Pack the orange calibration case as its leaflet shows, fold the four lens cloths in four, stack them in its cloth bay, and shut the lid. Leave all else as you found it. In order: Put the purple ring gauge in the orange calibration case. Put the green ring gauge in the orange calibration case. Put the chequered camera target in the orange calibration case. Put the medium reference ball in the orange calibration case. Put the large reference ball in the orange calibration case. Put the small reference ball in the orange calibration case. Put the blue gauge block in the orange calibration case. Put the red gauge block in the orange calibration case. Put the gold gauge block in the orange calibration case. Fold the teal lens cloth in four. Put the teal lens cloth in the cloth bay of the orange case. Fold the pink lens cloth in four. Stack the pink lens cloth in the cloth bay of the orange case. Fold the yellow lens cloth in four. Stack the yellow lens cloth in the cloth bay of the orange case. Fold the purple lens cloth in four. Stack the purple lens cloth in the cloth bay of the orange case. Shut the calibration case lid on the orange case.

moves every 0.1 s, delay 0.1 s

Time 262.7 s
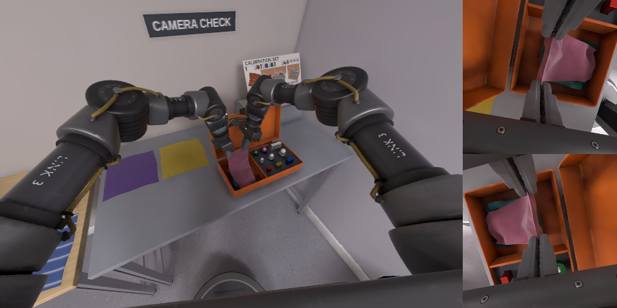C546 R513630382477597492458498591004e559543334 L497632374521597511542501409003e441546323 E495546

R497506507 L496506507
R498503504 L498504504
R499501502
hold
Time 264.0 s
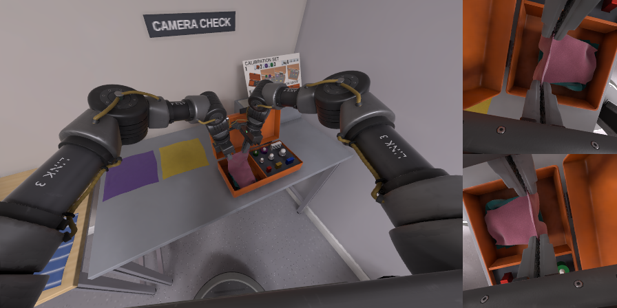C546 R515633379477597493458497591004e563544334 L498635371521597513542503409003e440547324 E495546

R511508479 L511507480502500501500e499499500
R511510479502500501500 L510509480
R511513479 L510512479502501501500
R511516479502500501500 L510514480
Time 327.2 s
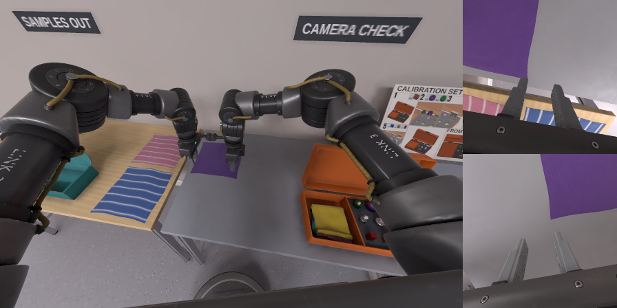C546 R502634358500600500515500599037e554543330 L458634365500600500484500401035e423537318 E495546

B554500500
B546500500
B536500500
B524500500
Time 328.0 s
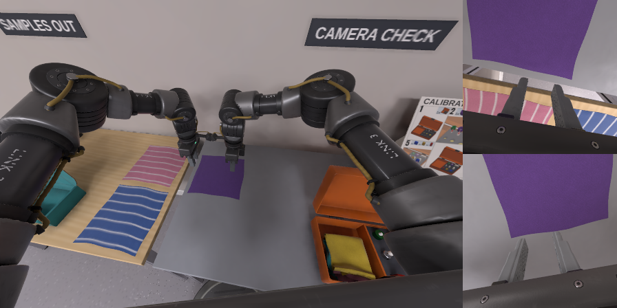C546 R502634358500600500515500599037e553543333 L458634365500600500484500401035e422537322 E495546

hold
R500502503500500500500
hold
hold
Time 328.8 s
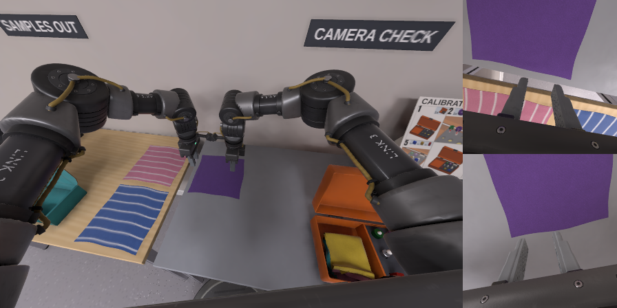C546 R502635359500600500515500599037e553543334 L458635366500600500484500401035e423537322 E495546

R506523513 L506522513
R507526513 L506526512
R506526512 L506526512
R505527510 L505527510e516528502
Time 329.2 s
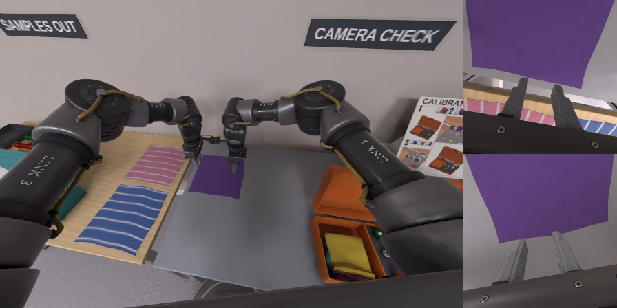C546 R505643364500600500515500599037e552549334 L460644371500600500484500401035e429545323 E495546

R504528509 L504528509e515531500
R503529508 L503529507
R502529506 L502528506501499500500
R501527504 L501527504
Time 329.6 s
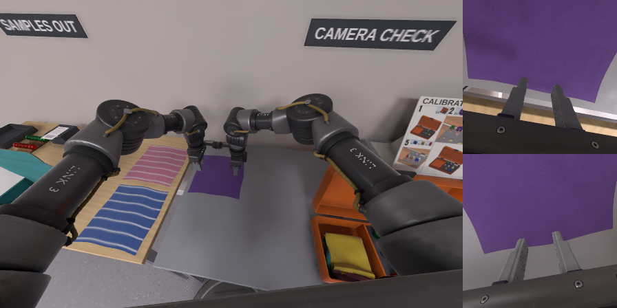C546 R506654367500600500515500599037e550557334 L462654374500600500484500401035e435556324 E495546

R501524503 L500524503
R500518502 L501519502
R500513501 L501513501
R500507500 L500507500
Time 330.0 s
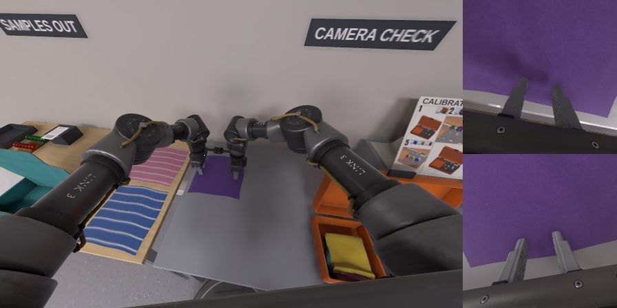C546 R506663368500600500515500599037e547564333 L462663375500600500485500401035e440564323 E495546

hold
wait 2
R500501500 L500501500
R500502500 L500502500
R500503500 L500503500
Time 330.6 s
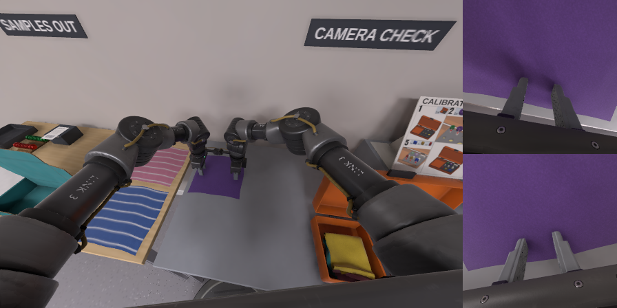C546 R506664368500600500515500599037e547565333 L462664375500600501485501401035e440566323 E495546

R500503500 L500503500
R500503500 L500504500
R500503499 L500504499
R500504499
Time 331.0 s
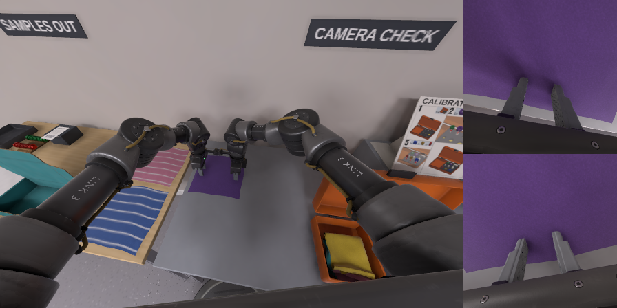C546 R506665369500600500515500599037e547566332 L462665375500600501485501401035e441567323 E495546

R500504500500500500495 L500504500500500500497
hold
R500503500
hold
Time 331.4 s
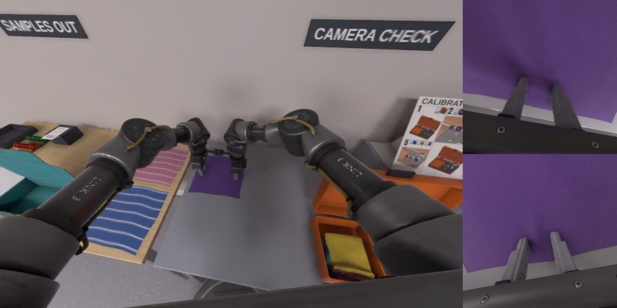C546 R506665369500600500515500599032e546566333 L462665376500600501485501401032e441567323 E495546

R500503501500500500496 L500504500500500500496
hold
R500504501500500500496 L500503500500500500495
hold
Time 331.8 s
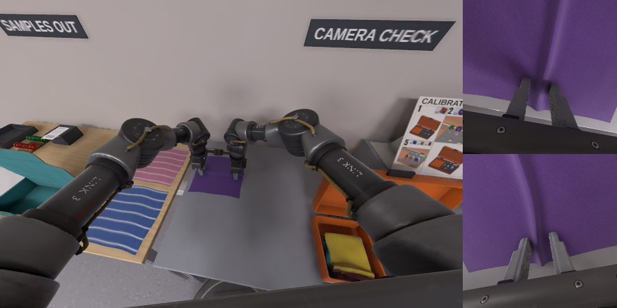C546 R506665369500600500515500599028e546566333 L462665376500600500485500401028e441567323 E495546

R501503500500500500496 L500504501500500500497
hold
R500503501500500500496 L500504501500500500495
hold
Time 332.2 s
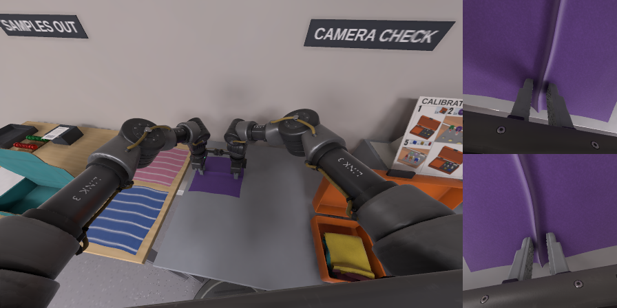C546 R506665369500600500515500599017e547566333 L462665376500600500485500401016e441567323 E495546

R500504501500500500496 L500503500500500500496
hold
R500503500500500500494 L500504500500500500495
L500503501
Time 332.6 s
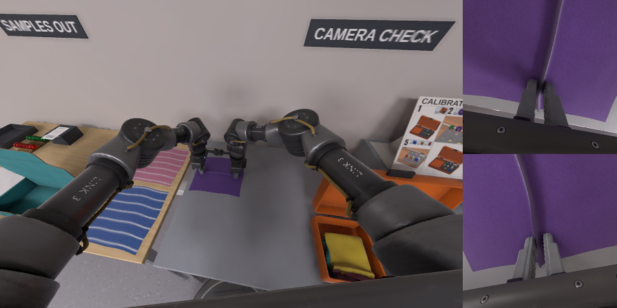C546 R506665369500600500515500599013e547566333 L462665376500600501485500401012e441567323 E495546

R501502501500500500497 L500503501500500500497
R501503501
hold
L500504500
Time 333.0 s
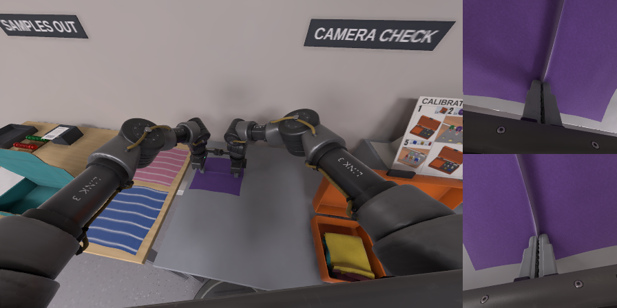C546 R506665369500600500515500599002e547566333 L462665376500600501485501401002e441567323 E495546

R500503501500500500497 L500504500500500500497
hold
R500504501 L500503500
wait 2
R500497501 L500496500499501500500
R500489501500500499500 L500489500e498495502
R500479501 L500479501
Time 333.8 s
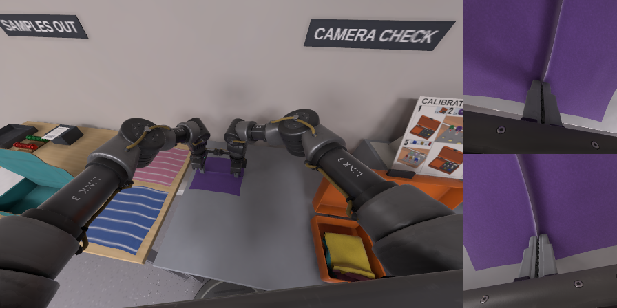C546 R506665368500600500515500599002e547566333 L462665375500600500485500401002e441567323 E495546

R499471500 L500472500499500500500
R499466499 L500466499
R500465499 L501465499
R502465498499502500500 L502464500500501500500
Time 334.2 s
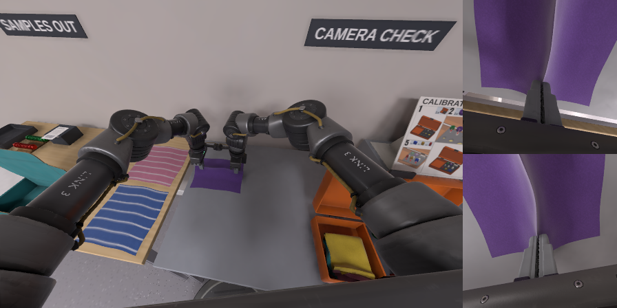C546 R506655369500600501515499599002e549559333 L462655375500600500484500401002e439560324 E495546

R503464497499503500500 L504464501500503500500
R506465494500505500500 L506465501500505500500
R508468490500507500500e518476501 L510468501499507500500
R510472488500509500500e519475500 L514472501499509500500
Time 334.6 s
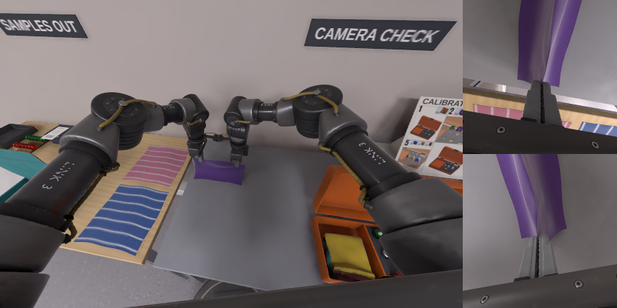C546 R507640367500600501520499598002e555548334 L464640375500600500480500402002e438548324 E495546

R511477487499511500500e517476499 L516477502500511500500
R512486486499512500500e518483499 L517486503500512500500
R512493485499512500500e517488499 L517493504500512500500
R511498485500512500500e516491499 L518498503500512500500
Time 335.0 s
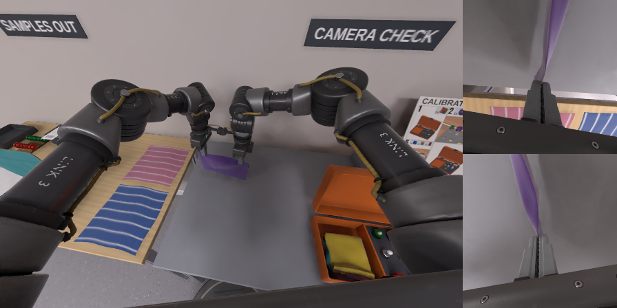C546 R511632363500600500532500595002e560542334 L469632376500600499468499405002e442545323 E495546

R511499486500512500500e515493499 L518499503500511500500
R509500487500510500500 L516500502500510500500
R508500489500509500500 L514500501501509500500
R505500492499507500500 L510500501501507500500
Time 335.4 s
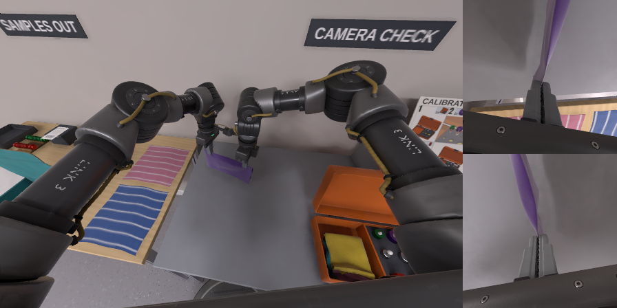C546 R515632357500600500546500589002e566539334 L476632377500600499454499411002e451545322 E495546

R503500495499504500500 L507500501500505500500
hold
R501500499500501500500
hold
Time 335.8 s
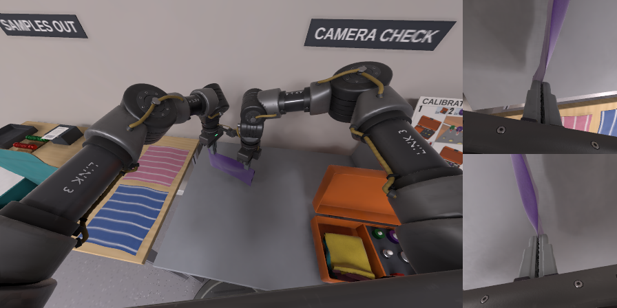C546 R517632355500600500552500585002e569539333 L479632378499600499447499415002e455546321 E495546

R500500499
hold
hold
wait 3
R499504499 L499504499501500499500
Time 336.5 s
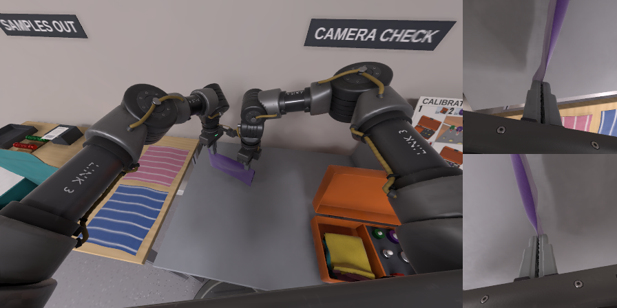C546 R517632355500600500553500585002e569539333 L479632378500600499447499415002e455546321 E495546

R498508497501499500500 L499509498
R497512496502499499500 L498513496502499499500
R496514495502500499500 L497515495502499499500
R494516491502500499500 L494516491502500498500
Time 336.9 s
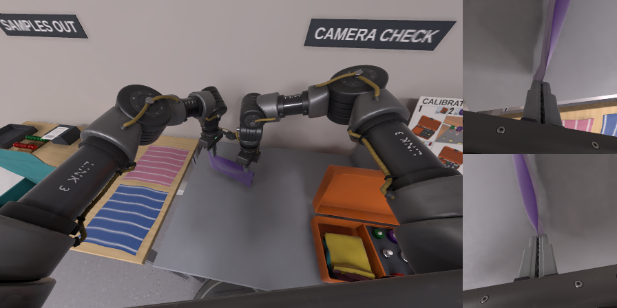C546 R516635354501600501552499586002e568541334 L478635377501600501448501415002e451547322 E495546

R492517487502500499500 L491517487502500498500
R490518484503500498500 L490518484503500498500
R489519482503500498500 L490518483503500498500
R489520482503500498500 L489520482503500498500
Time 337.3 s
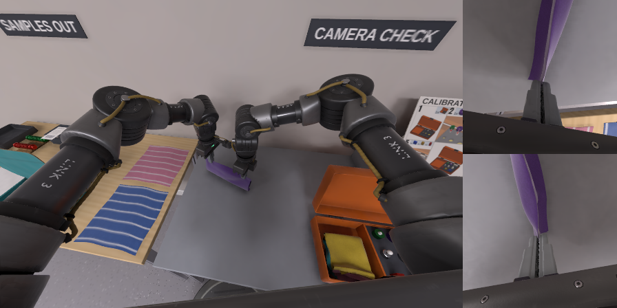C546 R513642349503600504552495585002e565546334 L475642372503600505448505415002e440548324 E495546

R489521482503500498500 L489521481503500498500
R489522481503500498500 L489522480503500498500
R489523480503500498500 L489522480503500498500e472509499
R489522480503500498500 L488522480503500498500e475509498
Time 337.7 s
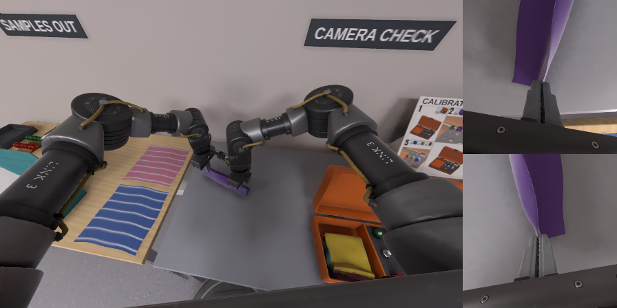C546 R509650341505600508552490585002e559552334 L471651365505599509448510415002e427552324 E495546

R488522480503500499500 L488521481503500498500
R488519482503500499500 L489520482502500498500
R490519483503500499500 L489519482502501498500
R491515485503500499500e480510496 L490516485
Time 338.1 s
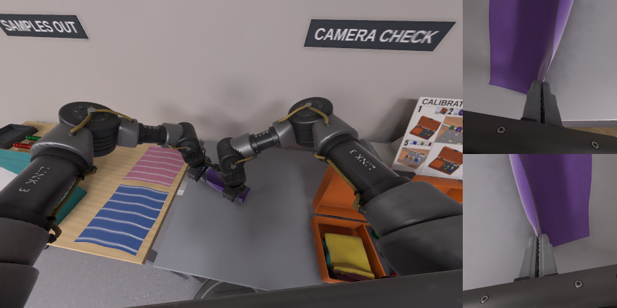C546 R504659334507599512552486585002e551559334 L467659358508599512449515415002e418556323 E495546

R492513485502500499500 L491513486502500499500
R492509487501500499500 L493510488
R494507490501500499500 L494507489
R496504494
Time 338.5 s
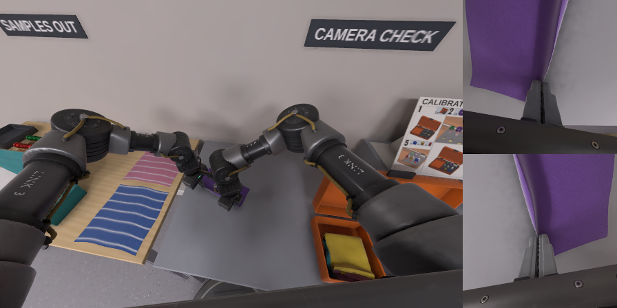C546 R501664329509599515551483584002e545563332 L463664352509599515449517416002e412559321 E495546

L499502497
hold
L500500500
hold
R500500499500500500510 L500499499501500500510
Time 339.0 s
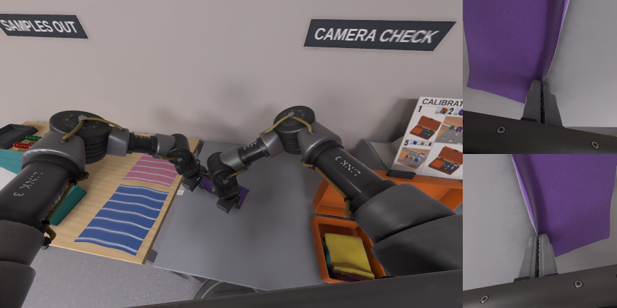C546 R500664328509598515551482584002e543564332 L463665351509599514449517416002e410560321 E495546

R499500498 L499499497
R498501496499500500519 L497499496501500500515
R497500495 L497500495
R497500495500500500508 L497500495500500500508
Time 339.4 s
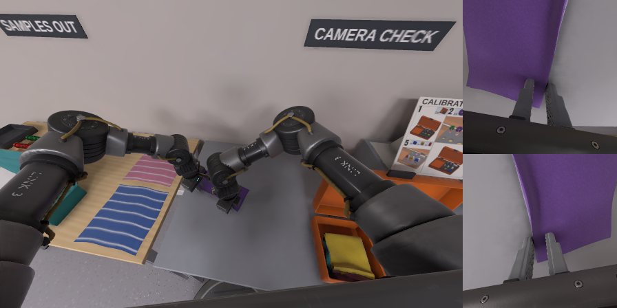C546 R500665327509598515551483584022e542564332 L462664350509598515449518416022e410560321 E495546

R497499495 L497499495
R498498496 L498498496
R499495497 L498496497
R499491499 L499491498
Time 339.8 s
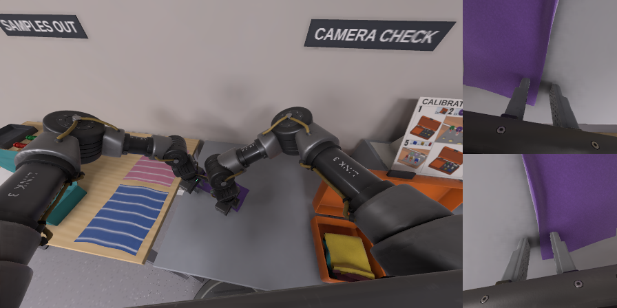C546 R499664325509598515551483584030e541564331 L461664348509598515449518416030e408560320 E495546

R499486499e498485501 L500485499
R502484501500498500500e501479502 L501483498500498500500
R507485505500493501500 L502485495499493500500
R511488508499488501500 L503489491499489499500
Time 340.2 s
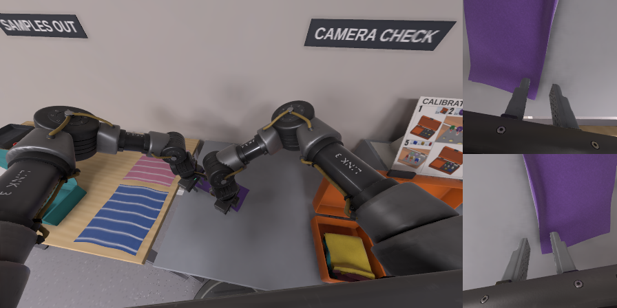C546 R499659325509598515550483585030e542557332 L461659348509598516450518415030e407555320 E495546

R512490511499486502500 L506490490498486499500
R511491511499485502500 L508490489498485499500e505494502
R511490512500484503500 L510490488498485498500e507494503
R511490512500483503500 L512491487498485498500
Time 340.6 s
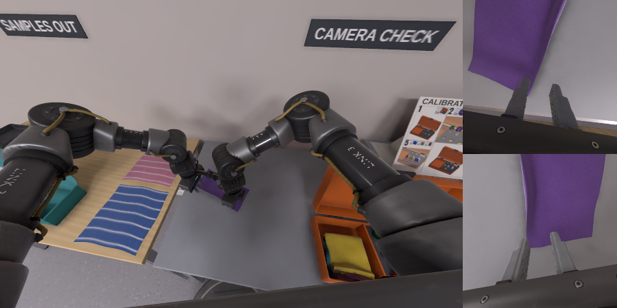C546 R503655329504599515536484592030e548554333 L463655344508599515465517408030e407554320 E495546

R510491512500483504500 L513491487498484497500
R510491513499483504500 L516491487497483497500
R509492512499483504500 L517492487497483496500
R508492512498482504500 L520493488498484496500
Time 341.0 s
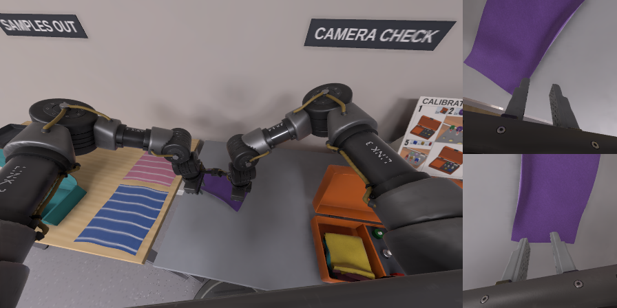C546 R507651334496599515514486598030e560551335 L468651340508599514486515402030e410553321 E495546

R508492511498481504500 L520493488498483496500
R508493511498481505500e527492498 L522493488499482496500
R507495509498481505500e525494498 L523495489499482495500
R506498509498481504500 L524497490499483495500
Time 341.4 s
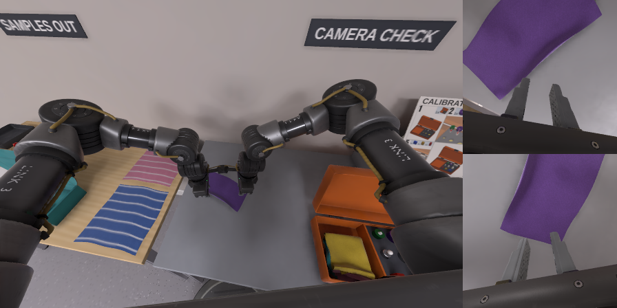C546 R510648338487599510491488599030e571548334 L475648335510599514510513401030e414553322 E495546

R505499508497481504500 L523499492499482495500
R506501507497482503500 L523501493499482496500
R505501506497482503500 L523502493500482496500
R505502505497482503500 L525501494500483496500
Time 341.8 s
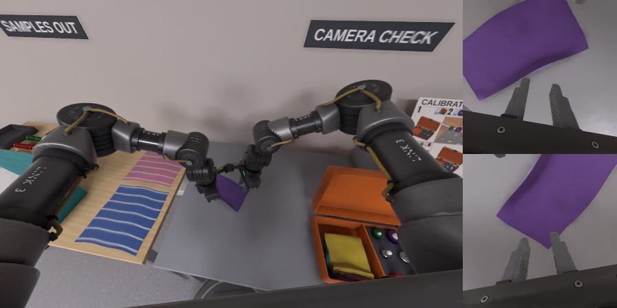C546 R512649341480598503467491594030e578549333 L484649331513598515534510406030e420557323 E495546

R504502504497481503500 L524501495500483496500e522506502
R505502503497482502500 L522502497500482496500e524504501
R504502503498483501500 L521503497501483497500
R504502502498484500500 L520503497500484497500
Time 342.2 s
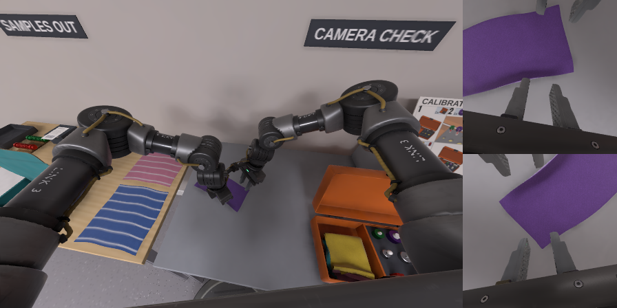C546 R514649343478597494445493583030e580548333 L493649330514597519555508417030e428558324 E495546

R504504501498483500500 L519504497500484498500
R504504501498484500500 L517503498500484499500
R503504501499485500500 L517503498500485499500
R504504501499486499500e487496501 L515504498500486499500
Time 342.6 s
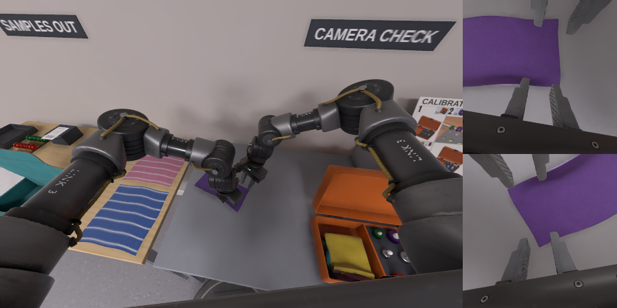C546 R516650344479597486428494569030e578548333 L501650329512597522572506431030e437561324 E495546

R504504501500486499500 L513504498499486499500
R502502501500489499500 L509503499499489499500
hold
hold
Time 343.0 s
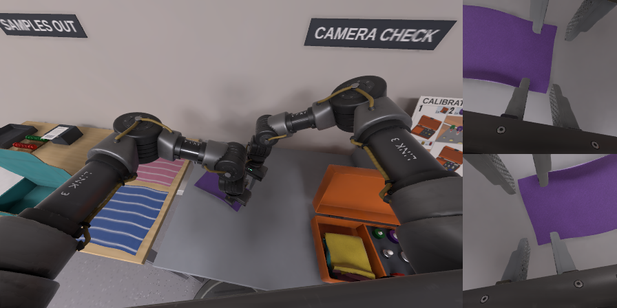C546 R517651344483597482416495555030e574547334 L506651328509597523584505445030e444563323 E495546

hold
R500504500500499500500 L501503500501499500500
R500508501500498500500 L502507500
R500512502500497500500e497512501 L503512500500497500500
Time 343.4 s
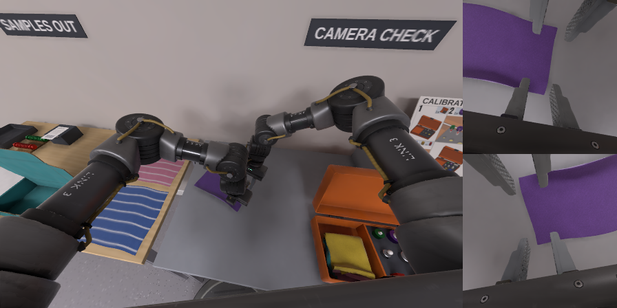C546 R517652344484597482415496553030e574547334 L507652328509597523585505447030e445563323 E495546

R500514503500496500500e499518502 L504515500500496500500
R501517502500496500500 L503517500500496500500
R501518501500497500500 L502517500500497500500
R500516500500498500500 L500517500500498500500
